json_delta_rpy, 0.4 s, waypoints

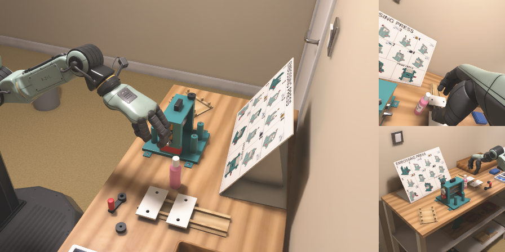R 652 -2 174, 29 5 -96, 91 -33 26, 45, tips 19 24 149, 31 88 150, 8 89 150, -13 49 80. Camera 938 -666 774, -22 76 -61, 95 31 5

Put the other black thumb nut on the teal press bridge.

{"arm": {"position": {"x": -10.5, "y": -110.3, "z": -48.0}, "rotation": {"roll": -6.8, "pitch": 7.1, "yaw": 21.3}, "thumb": {"thumb_x": 0.1, "thumb_y": -0.1, "thumb_z": 0.0}, "index": {"index_x": -0.5, "index_y": -0.6, "index_z": -0.1}, "ring": {"ring_x": 0.0, "ring_y": 0.0, "ring_z": 0.1}}}
